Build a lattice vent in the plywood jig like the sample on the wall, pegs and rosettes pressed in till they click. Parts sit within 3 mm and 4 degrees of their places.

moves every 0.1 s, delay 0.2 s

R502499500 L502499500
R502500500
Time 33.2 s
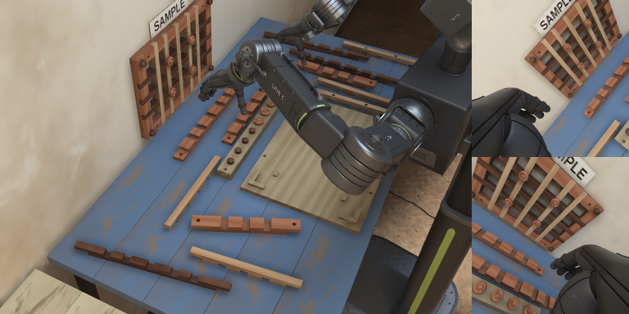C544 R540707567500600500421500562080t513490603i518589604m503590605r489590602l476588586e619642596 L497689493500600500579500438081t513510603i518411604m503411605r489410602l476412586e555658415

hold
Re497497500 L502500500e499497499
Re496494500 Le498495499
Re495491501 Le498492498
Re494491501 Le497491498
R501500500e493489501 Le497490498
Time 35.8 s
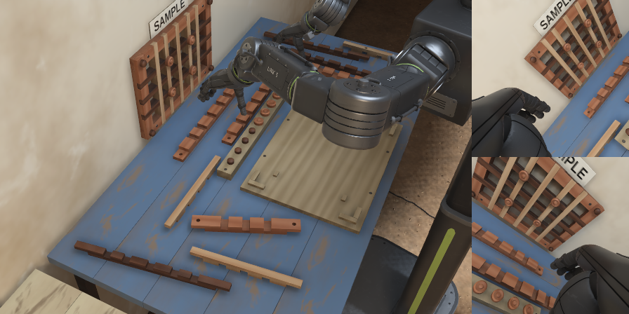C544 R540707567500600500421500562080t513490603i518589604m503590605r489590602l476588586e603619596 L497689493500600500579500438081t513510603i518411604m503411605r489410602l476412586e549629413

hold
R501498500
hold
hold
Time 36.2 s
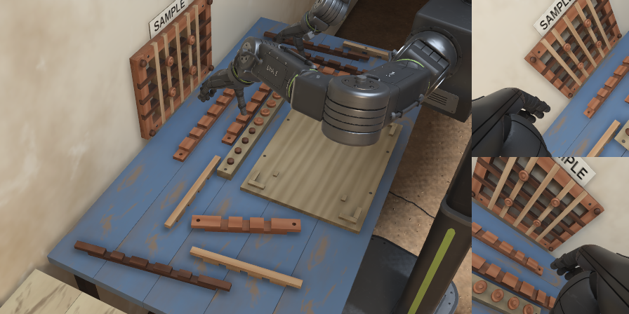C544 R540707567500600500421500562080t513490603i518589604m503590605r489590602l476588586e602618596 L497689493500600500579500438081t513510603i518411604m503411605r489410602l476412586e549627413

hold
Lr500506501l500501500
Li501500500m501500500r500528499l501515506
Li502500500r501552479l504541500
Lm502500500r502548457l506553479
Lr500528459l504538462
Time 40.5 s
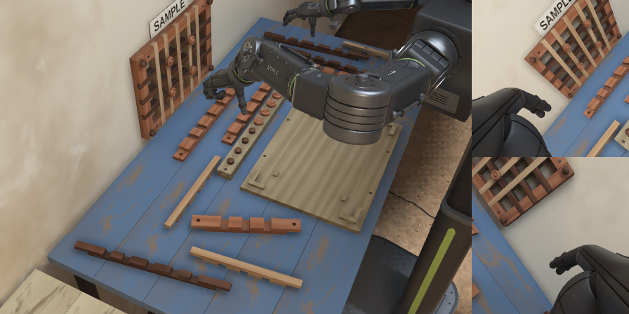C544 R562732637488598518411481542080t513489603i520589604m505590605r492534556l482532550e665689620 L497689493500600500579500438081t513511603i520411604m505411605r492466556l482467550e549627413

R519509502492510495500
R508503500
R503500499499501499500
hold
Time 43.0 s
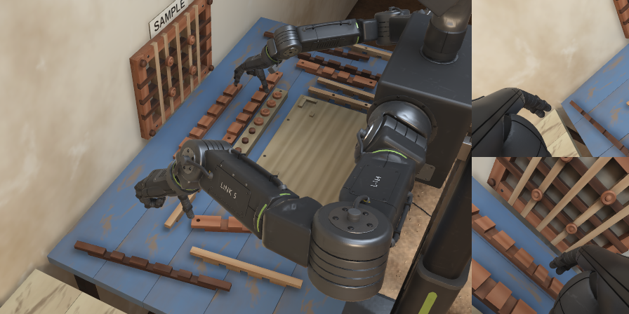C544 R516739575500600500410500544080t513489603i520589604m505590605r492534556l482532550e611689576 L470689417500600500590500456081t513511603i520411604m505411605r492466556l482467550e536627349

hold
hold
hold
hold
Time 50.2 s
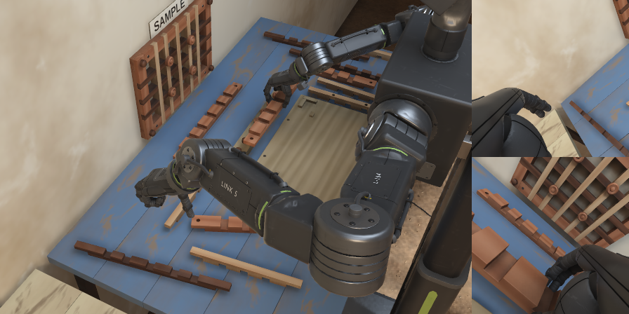C544 R537744556497600496411499545029t513514605i520556605m506556605r492535547l482535543e628688575 L470689416500600500590500456081t513511603i520411604m505411605r492466556l482467550e536627349

R520529468
R511529483
R505524492
R502515497
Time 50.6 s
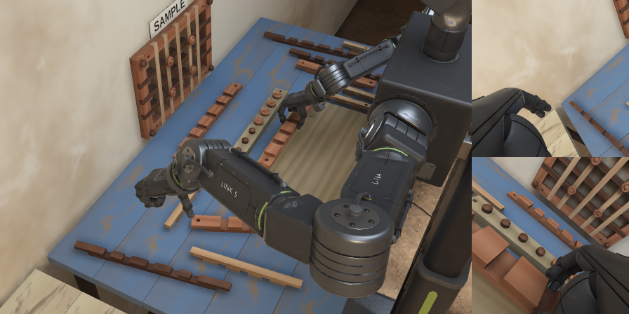C544 R544752543496600494411499545029t513514605i520556605m506556605r492535547l482535543e632693571 L470689416500600500590500456081t513511603i520411604m505411605r492466556l482467550e536627349

hold
hold
hold
hold
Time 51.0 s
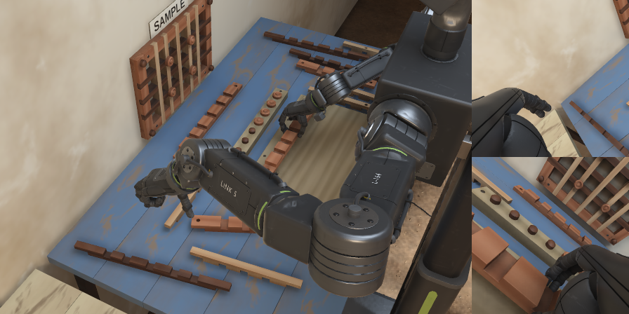C544 R544756542497600494411500545029t513514605i520556605m506556605r492535547l482535543e632695570 L469689416500600500590500456081t513511603i520411604m505411605r492466556l482467550e536627349

R501500501
R500502501
R500504502500499499500
R499506501
R499506502e495500501
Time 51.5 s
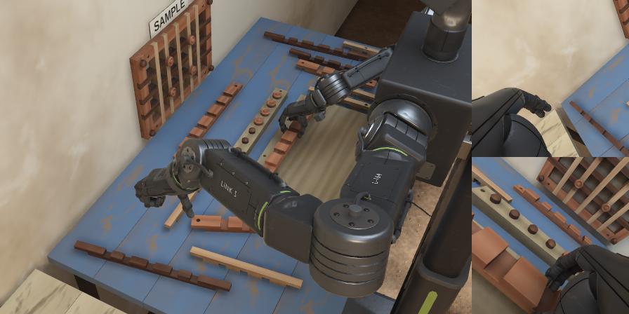C544 R544756542497600494411500545029t513514605i520556605m506556605r492535547l482535543e632695570 L470689416500600500590500456081t513511603i520411604m505411605r492466556l482467550e536627349

R499506501500500499500
R499505502
R501504503
R502502504
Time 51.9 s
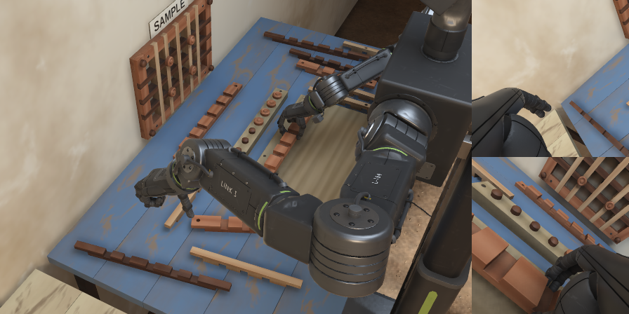C544 R544759543498600494410501545029t513514605i520556605m506556605r492535547l482535543e631696570 L470689416500600500590500456081t513511603i520411604m505411605r492466556l482467550e536627349

R503502503
R502504501501500499500
R500505501502500499500
R498504501
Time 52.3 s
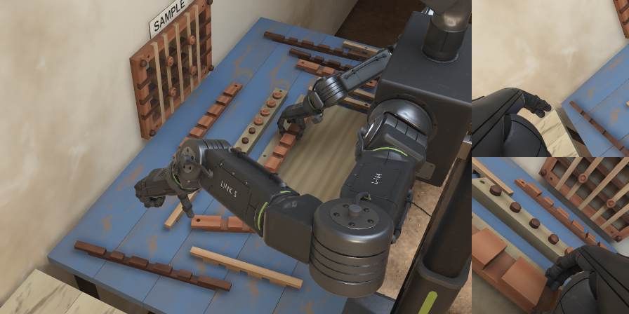C544 R544760544498600494411501545029t513514605i520556605m506556605r492535547l482535543e631695570 L470689416500600500590500456081t513511603i520411604m505411605r492466556l482467550e536627349

R496501502
R495500502
R494500502
R495502502501500500500
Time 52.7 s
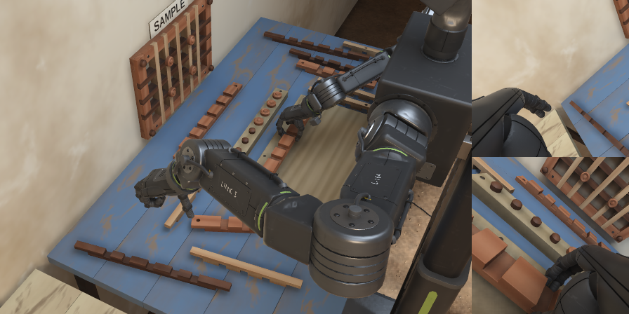C544 R543761544500600495411502545029t514514605i520556605m506556605r492535547l482535543e630697569 L470689416500600500590500456081t513511603i520411604m505411605r492466556l482467550e536627349

R497503501502500499500
R500504500503500499500
R501504499i500495499m499495498r499501500
hold
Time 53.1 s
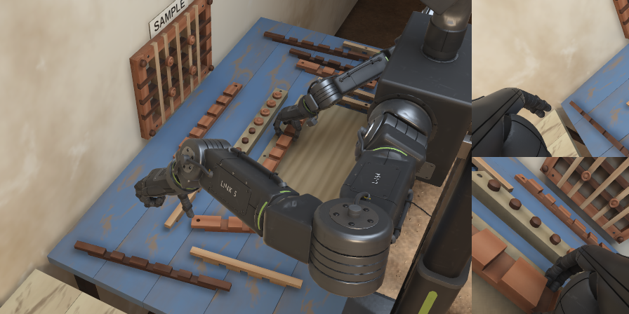C544 R541762545500600497411502545029t513513605i520555605m506555605r492535547l482535543e628698568 L470689416500600500590500456081t513511603i520411604m505411605r492466556l482467550e536627349

hold
hold
R502501500t501512498i499496499 L506506506500504500500t500498500i500504501m500502500
Rt500505500i500498500m500498500 L512515513500509500500t500493501i500510501m500507500
R502500500t500499500i500501500m500501500 L521528523500516500500t500488501i500514501m500512500
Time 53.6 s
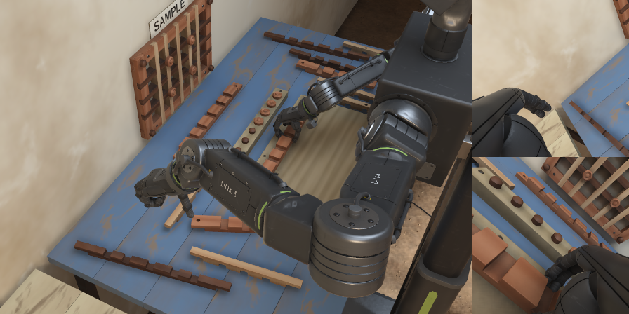C544 R541763544501600498411501545029t513513605i520556605m505556605r491536547l482535543e628699568 L470689416500600500590500456081t513511603i520411604m505411605r492466556l482467550e536628349

R503496499t500498500 L528539532500522500500t500485501i500512500m500512500
R504487498t500498500i500502500m500502500 L534547539500526500500t500487500i500510500m500512500
R502476499t500498500i500502500m500502500 L537551542500529500500t500495500i500504500m500507500
R492466504t500496500i500505500m500505500 L538552543501530500500t500495500i500504500m500505500
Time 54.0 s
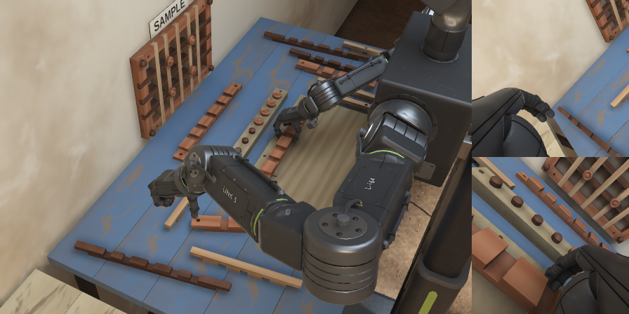C544 R541763544501600498411501545032t513512605i520557605m505557605r491536547l482535543e628699568 L475697423500600500582500443064t513499605i520425606m505421605r492466556l482467550e533633349

R479462510501500500500t500495500i500511500m500511500r500500503l500500501 L538553544501530500500t500495500i500501500m500502500
R460470518t500498500i500509500m500509500r500499503l500498504 L538553544501530500500t501481498i500508500m500507499r500500498l500499498
R444481525501499500500t500501500r500498506l500499503 L538553545500530500500t500497500i500501500m500502500r500500499l500500499
R433491530r500499503l501499505e449507497 L538553545500530500500t500503500r499500500
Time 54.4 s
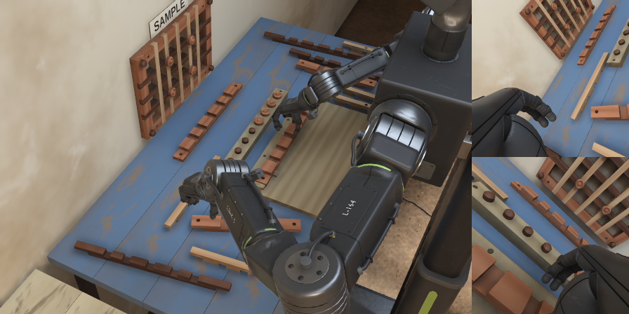C544 R538752546500600499411501545045t513508605i520565606m505566606r491536548l481535543e624696570 L489717439500600500554500416047t513490605i520431606m505429605r492466556l482467550e527663351

R430495532r500501503e444506494 L538553545500530500500r500500501l500500501
R429497532t500501500r500500502l501499503e442504491 L537553543501529500500
R430498531l500500501e440502488 L534553539501527500500
R431500530501500502500l500500501e439498485 L528550531501521500500
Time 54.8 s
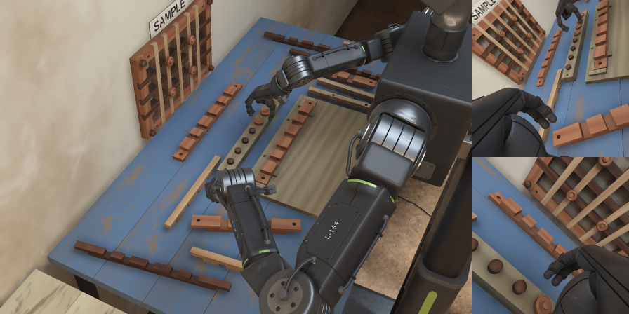C544 R519749555501600499410501544046t513509605i520568606m505569606r491535553l482533548e611698570 L499733452500600499526499404044t513488604i520432605m505431605r491466555l482467550e526682359

R434504529r500500501 L520546522500515500500
R445512525 L512536512500508501500
R459520518 L506527505500504501500
R476523511r500499501 L503515501
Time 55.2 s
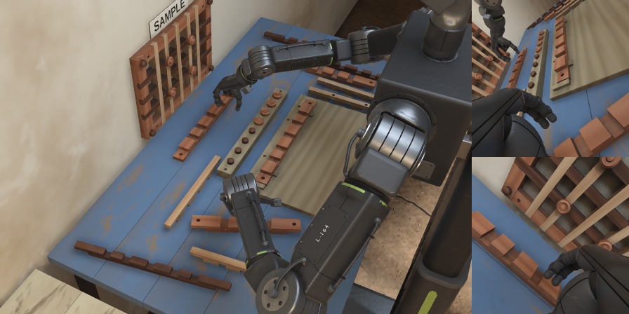C544 R495749565501600499410501544046t513510605i520569606m505569606r491534554l482533550e591698565 L509751464500600500500500400046t513490604i520432605m505431605r492466555l482467550e526697370

R490522505
R498514502
hold
hold
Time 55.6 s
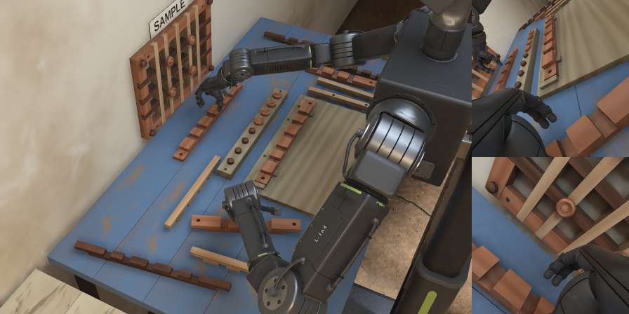C544 R484756570500600499410501544046t513510605i520569606m505569606r491534556l482533550e579698559 L510758465500600500496500400046t513490604i520432605m505431605r492466555l482467550e528700372

hold
hold
hold
hold
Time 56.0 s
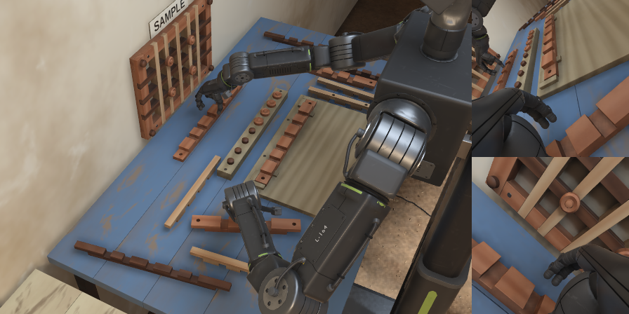C544 R484758570500600500410500544046t513510605i520569606m505569606r491534556l482533550e579698558 L510758465500600500496500400046t513490604i520432605m505431605r492466555l482467550e528700372

hold
L502499499
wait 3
R501506500 L500505499
R501512500 L498512498
R501518499 L499518499
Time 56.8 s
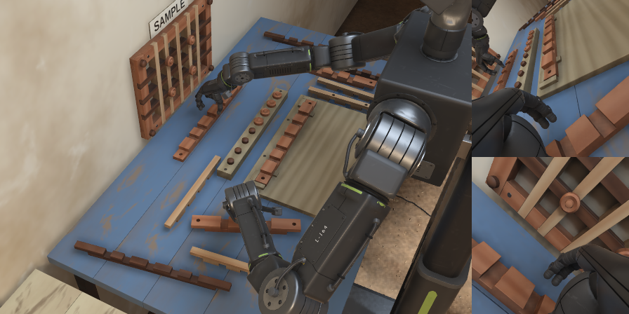C544 R484758570500600500410500544046t513510605i520569606m505569606r491534556l482533550e579698558 L511758465500600500496500400046t513490604i520432605m505431605r492466555l482467550e528700372

R501520499501500500500 L500520499
R502518499 L501518500
R502514500 L501514499
L501508500
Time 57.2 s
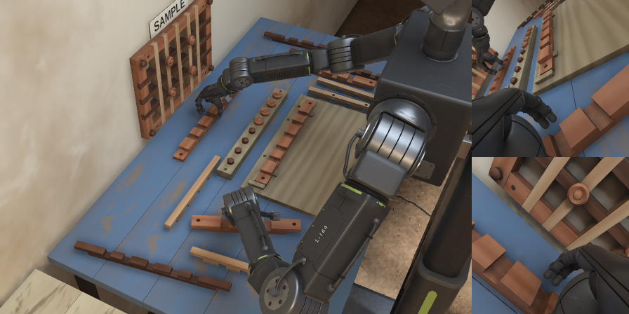C544 R484764570500600500410500544046t513510605i520569606m505569606r491534556l482533550e577700555 L510764465500600500496500400046t513490604i520432605m505431605r492466555l482467550e529702373

R502503500 L501504500
L501501500
hold
hold
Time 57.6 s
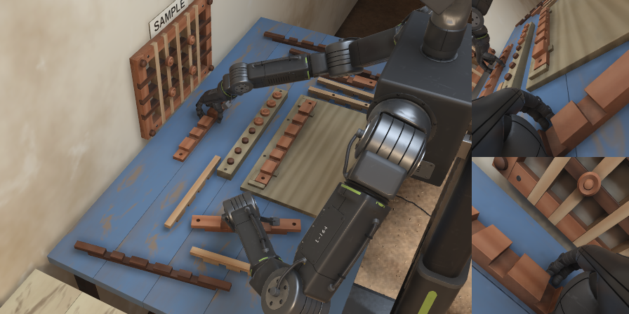C544 R484767570500600500410500544046t513510605i520569606m505569606r491534556l482533550e577700554 L510767465500600500496500400046t513490604i520432605m505431605r492466555l482467550e529702374

Rt500503500i500497500m500497500 Lt500496500i500503500m500503500
Rt500505500i500495500m500495500 Lt500494500i500505500m500505500
Rm500495500 Lm500505500
Rt500505500i500494500m500494500 Lt500495500i500505500m500505500
Rt500504500i500494500m500494500 Lt500496500i500505500m500505500
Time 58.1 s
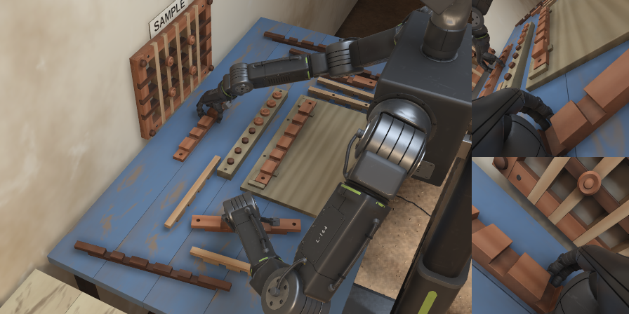C544 R484767570500600500410500544040t513513605i520565606m505565606r491534556l482533550e577701554 L510767464500600500496500400039t513486604i520435606m505435605r492466555l482467550e529703374

Rt500504500i500494500m500497500 Lt500496500i500505500m500505500
Rt500505500i500494500m500501500 Lt500501500i500501500m500501500
Rt500504499i499498499m500498499 Lt500496499i500502499m500501499
Rt500508498i499496498m500495498r500500498l501500499 Lt500490498i500504499m500503499r500500498l501500498
Rt501513497i499493498m500493498l501500498 Lt501487497i500506498m500505498
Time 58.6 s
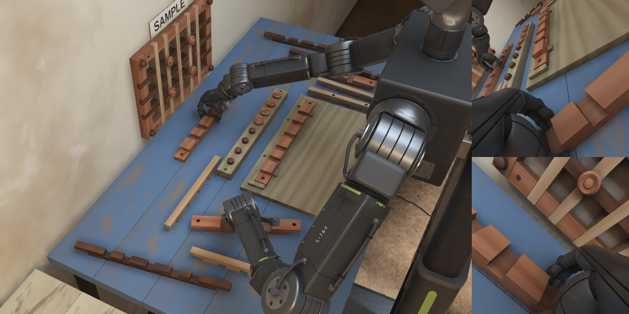C544 R484767570500600500410500544031t513516605i521560606m505561606r491534556l482533550e577701554 L510767465500600500496500400032t513484605i520439606m505439606r492466555l482467550e529703374

Rr500500497 L501498500i499506499r500500497
R501494500l501500498 L501494500i499507499m500506499l501500498
R501488500r500500498l500500498 L501488500t501489498r500500498
R501479500r500500498l500500498 L501480500r500500498l500500498
R501470499 L501471500m499506498r500500498l500500498
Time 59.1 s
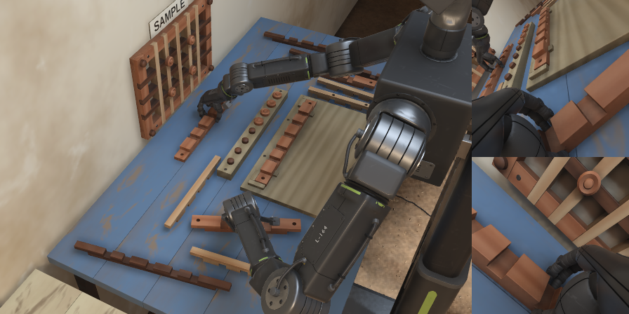C544 R484767570500600501410500544029t513517604i520559605m505560605r491533553l483533547e577701555 L510766465500600500496500400030t513481604i520439605m506439605r492466553l483467547e529702374

R503459498r500500498l500500498 L500459501
R508452496e513489520 L497451504r500500498l500500498
R522453489498500500500r500500498l500501498e525491524 L486453513
R538460482497500501500e538494526 L476462524
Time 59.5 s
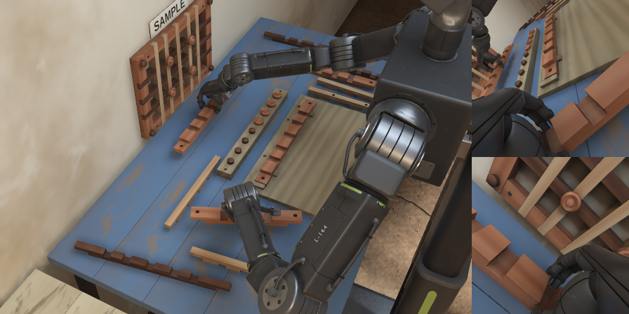C544 R484756570500600501410499544029t513517604i520559605m505560605r492533551l482533545e579699558 L510756465500600500496500400030t513482604i520440605m505440605r492467550l482467545e527700372

R553474475 L469476531r500499498l500499499
R561487472497500501500r500501499l500501499 L468487532
R563496470497500500500 L474495526
R561498471496500500500 L481498518
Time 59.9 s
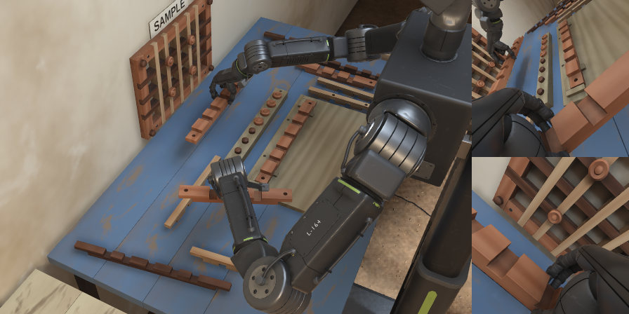C544 R496744564498600499410499544029t513517604i520559605m505560605r492533549l482534544e591697566 L502744472500600500496500400030t513482604i520440605m505440605r492466548l482466544e521698377

R554499473497499500500 L490499510r499499499l500499499
R545499477497499500500r500501499
R534500483
R524500488498500500500
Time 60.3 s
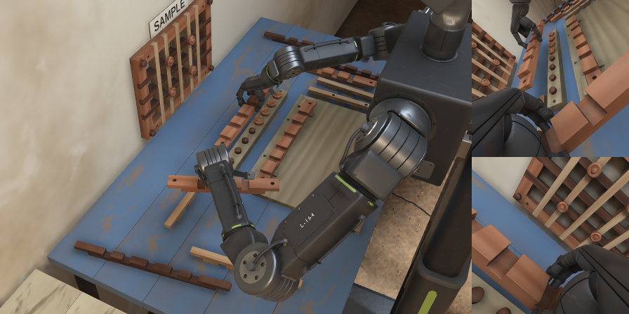C544 R516744555497600496410499544029t513517604i520559605m505560605r492534548l482535543e609697570 L495744479500600500496500400030t513482604i520440605m505440605r492465547l482465543e517700386

R514500493
hold
L501499499
hold
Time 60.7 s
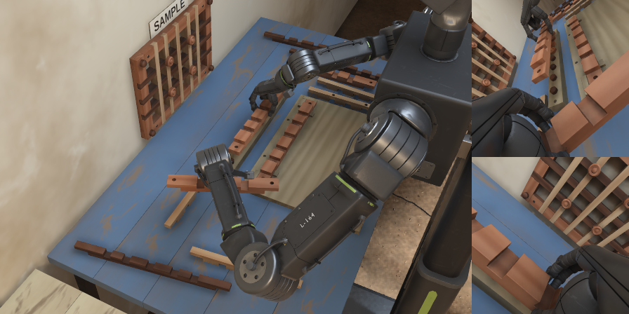C544 R523744551497600494410500544029t513517604i520559605m505560605r492535547l482535543e617696571 L495744479500600500496500400030t513482604i520440605m505440605r491465547l482465543e517700386

hold
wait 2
B493500500
B482500500
B468499500
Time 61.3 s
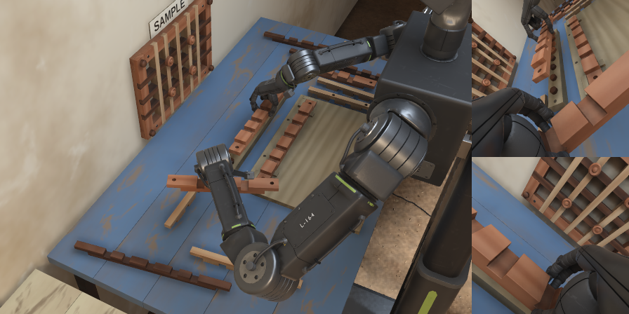C544 R523744551497600494410500544029t513517604i520559605m505560605r492535547l482535543e617696571 L495744479500600500496500400030t513482604i520440605m505440605r491465547l482465543e517700386

B457499500
B447499500
B439499500
B435499500
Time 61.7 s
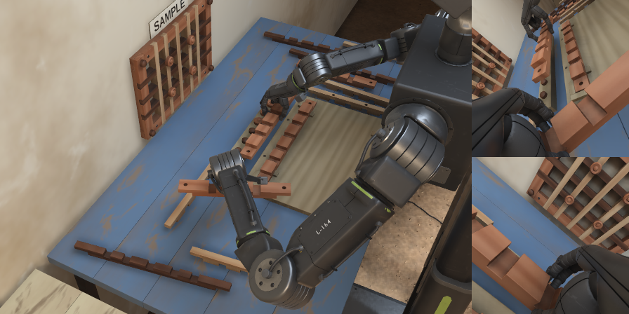C544 R534744546497600494410500544029t513517604i520559605m505560605r492535547l482535543e628696566 L505744474500600500496500400030t513482604i520440605m505440605r491465547l482465543e528700381

B434499500
B435499500
B439499500
B447499500
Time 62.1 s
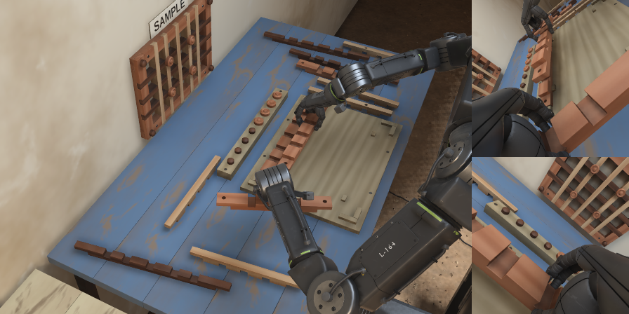C544 R561744533497600494410500544029t513517604i520559605m505560605r492535547l482535543e657696552 L533744461500600500496500400030t513482604i520440605m505440605r491465547l482465543e557700367

B457499500
B468499500
B481500500
hold
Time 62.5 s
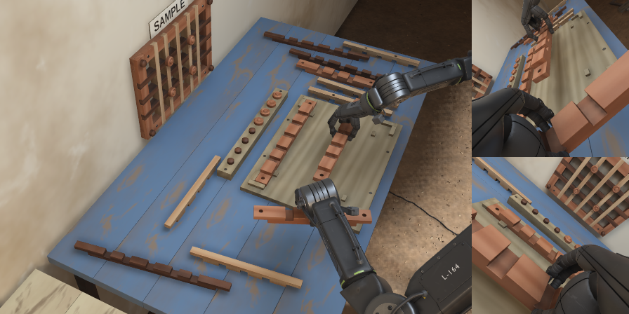C544 R580743524497600494410500544029t513517604i520559605m505560605r492535547l482535543e674696544 L552743452499600500496500400030t513482604i520440605m505440605r491465547l482465543e574700359

Lt500488498m501505499r500499500
hold
hold
hold
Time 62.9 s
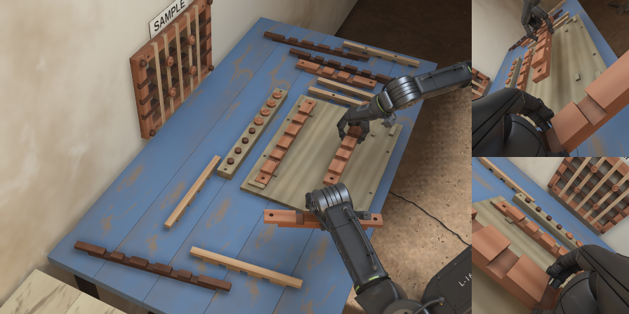C544 R583744523497600494410500544029t513517604i520559605m505560605r492535547l482535543e676696543 L554744451500600500496500400030t513482604i520440605m505440605r491465547l482465543e576700358

hold
hold
hold
R508499496
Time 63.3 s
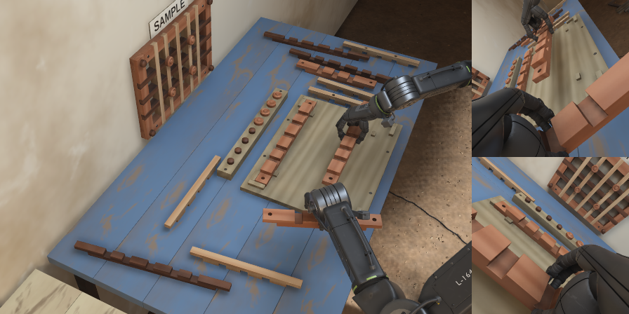C544 R583744523497600494410500544029t513517604i520559605m505560605r492535547l482535543e676696543 L554744451500600500496500400030t512482604i520440605m506439605r491464547l482465543e576700358

R518500491
R531504486500501500500
R537510483
R530521486501501499500
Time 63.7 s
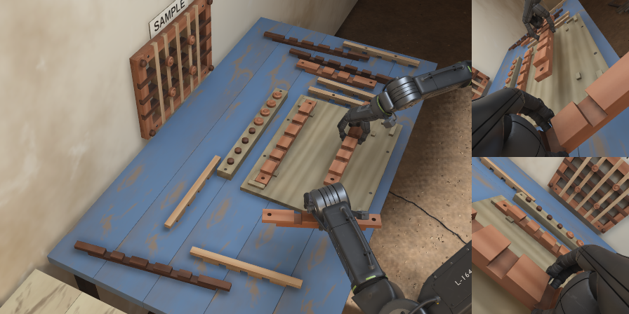C544 R584744522497600494410500544029t513517604i520559605m505560605r492535547l482535543e678696544 L554744451500600500496500400030t512482605i520440605m506439605r491464547l482465543e576700358

R518530491
R507530496 Lt502488497m499505498
R503524499
R501513499
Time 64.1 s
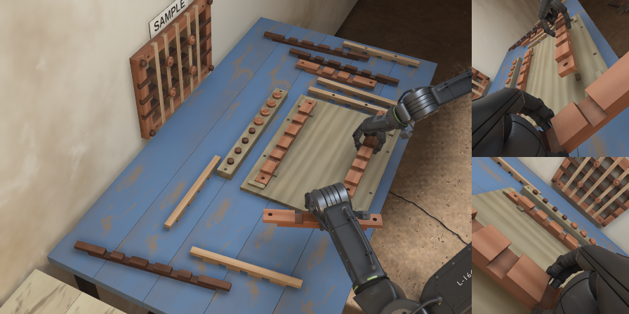C544 R595751517498600495411500545029t513517604i520559605m505560605r492535547l482535543e685698541 L554744451500600500496500400030t512482604i520440605m506439605r491464547l482465543e576700358

hold
hold
hold
R501499500
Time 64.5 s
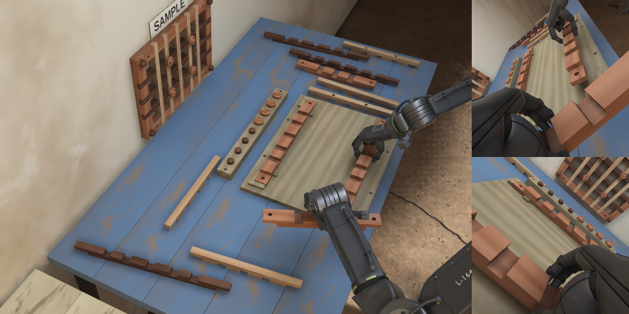C544 R595756517498600495411500545029t513517604i520559605m505560605r492535547l482535543e685699540 L554744451500600500496500400030t513482604i520440605m505440605r491464547l482465543e576700358

hold
R501500500
R501502499
R501504499
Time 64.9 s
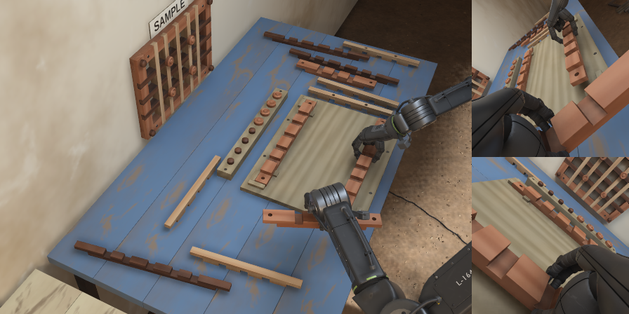C544 R595756517498600495411500545029t513517604i520559605m505560605r492535547l482535543e685699540 L554744451500600500496500400030t513482604i520440605m505440605r491464547l482465543e576700358

R501506499
R502506500500500501500 L501499499
R502506500
R503504502
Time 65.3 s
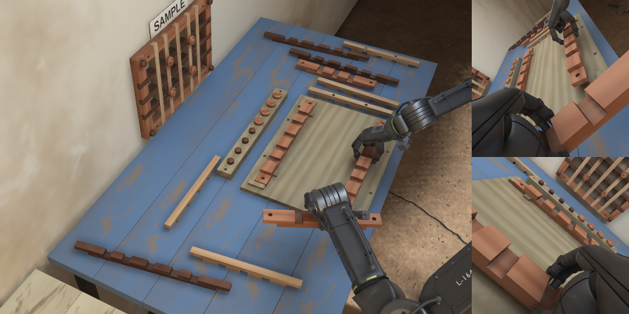C544 R595758517498600495411500545029t513517604i520559605m505560605r492535547l482535543e685700540 L554744451500600500496500400030t513482604i520440605m505440605r491464547l482465543e576700358

R503502503
R502503502501500500500
R501504500502500499500
R502505499
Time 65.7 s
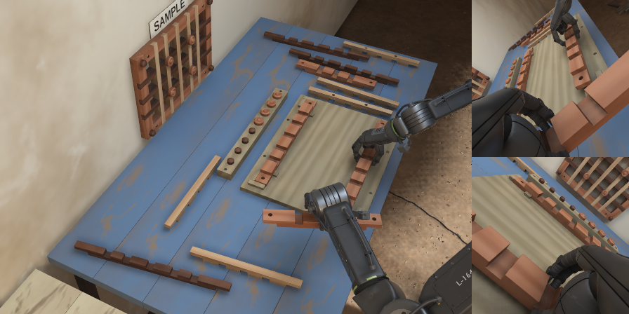C544 R595760518497600495411500545029t513517604i520559605m505560605r492535547l482535543e686700539 L554744451500600500496500400030t513482604i520440605m505440605r491464547l482465543e576700358

R504503498
R506501497
R507499496
R507500495501500500500
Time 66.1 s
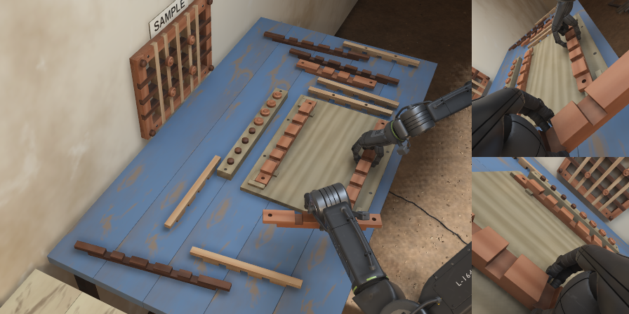C544 R596761518498600497411500545029t513517604i521559605m505560605r492535547l482535543e686700539 L554744451500600500496500400030t513482604i520440605m505440605r491464547l482465543e576700358

R505502496502500499500
R503504497
R501504498502500499500
R500504499
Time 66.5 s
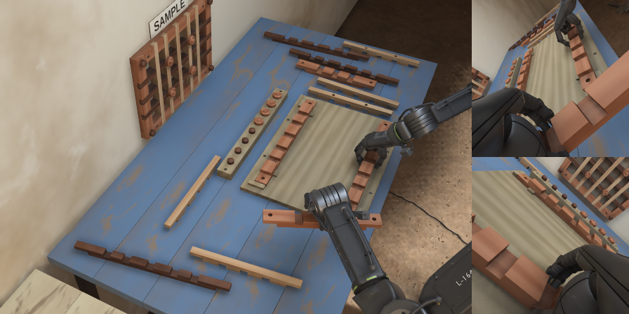C544 R598762517498600498411499545029t513518604i520560605m505560605r492535547l482535543e687701538 L554744451500600500496500400030t513482604i520440605m505440605r491464547l482465543e576700358

R501502499501500499500
R501501500
hold
hold
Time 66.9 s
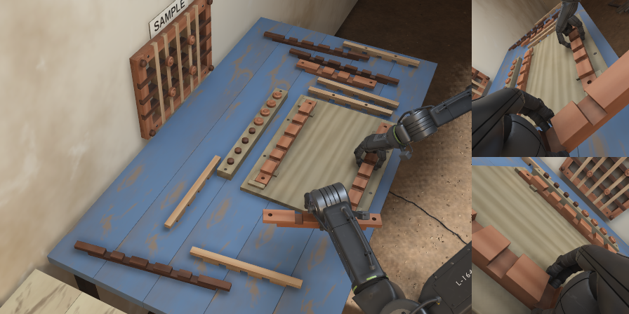C544 R597763516499600499411500545029t513518604i520560605m505560605r492535547l482535543e686702537 L554744451500600500496500400030t513482604i520440605m505440605r491464547l482465543e576700358

Rt501509498i499494499m500495499r500501499 L500499508500503500500
R501501499t500504500i500498500m500498500r500501500 L498499519500506499500
R501500500t500499500i500501500m500501500r500499500e497499502 L496499535500511498500
R501496500t500499500i500501500m500501500r500499500e498497503 L494499547499516497500
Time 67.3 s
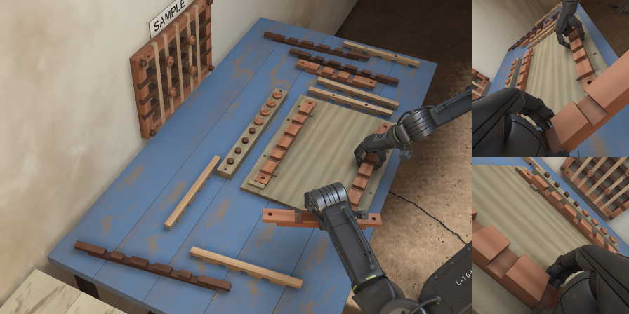C544 R597763516500600500411500545030t513518604i520560606m505560605r492535547l482535543e686702537 L554744452500600500494500400030t513482604i520440605m505440605r491464547l482465543e576701359

R501487500t500498500i500502500m500502500e498494506 L492499559499519497500
R500476501t500498500i500502500m500502500 L491500564499521497500
R496464507500494500500t500495500i500506500m500505500r500500501l500500501 L492505563499521497500
R491459515500486500500t500495500i500507500m500506500l501498502 L494512556499519497500
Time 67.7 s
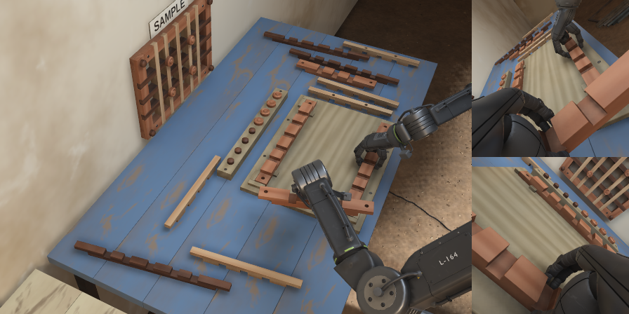C544 R597760517500600499411500545034t513515605i521562606m505562606r492535547l482535543e686700539 L551744471504600498473499404030t513482604i520440605m505440605r491464547l482465543e569701382

R484468526501475500500r500499505l501498503 L497522540499514498500e499486560
R479481535500468500500i499502500r500499503l500499502 L498529523500508500500e502491540
R475492541500463500500l500499503 L499528508
R474496543500463500500r500501503l500500504 L499522501
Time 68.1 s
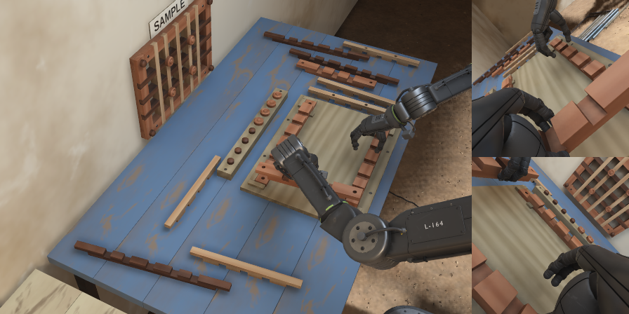C544 R594750522500600500404500528045t513511605i521569606m505568606r492534550l482533545e685693545 L550749486507600495457499410030t513482604i520440605m505440605r491464547l482465543e568698401

R475496540500466501500 L500513498
R478497535500471502500r500500503
R484497526500478502500
R489498518500485502500r500500501
